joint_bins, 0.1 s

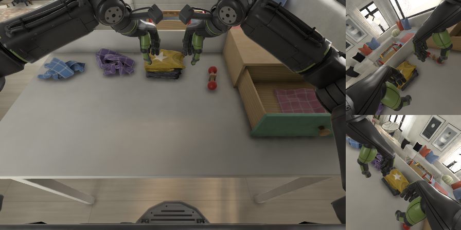R joints 81 30 -65 93 62 -77 41, 572 -58 1054, 0 11 -99, 94 34 4, 36, tips 15 21 124, 21 72 125, 4 72 125, -13 72 122, -28 74 109. L joints 91 33 -79 93 69 -68 44, 575 69 1053, 0 -11 -99, -94 34 -4, 35, tips 15 -22 124, 21 -72 125, 4 -72 126, -12 -72 122, -28 -74 109. Torso joints 417. Base. Head 0 54. Camera 97 2 1376, 59 0 -81, 0 -100 0

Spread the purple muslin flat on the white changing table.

128 128 128 128 128 128 128 95 128 128 128 128 128 128 128 128 128 128 128 128 128 128 128 128 128 128 128 128 128 128 93 128 128 128 128 128 128 128 128 128 128 128 128 128 128 128 128 132 149 128 128 128
